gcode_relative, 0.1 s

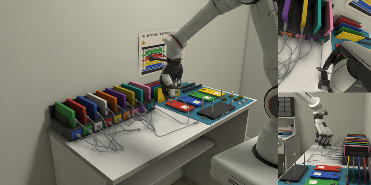R 612 -3 107, -34 9 -94, 86 -37 -35, 0, tips 25 52 154, 26 80 157, 9 63 89, -14 61 80, -32 59 72. Base. Camera -288 748 572, 79 -51 -34, -55 -84 -2

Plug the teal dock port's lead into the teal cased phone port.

G91 G1 X2.6 Y4.0 Z2.5 A3.6 B2.1 C-3.0 S0.6
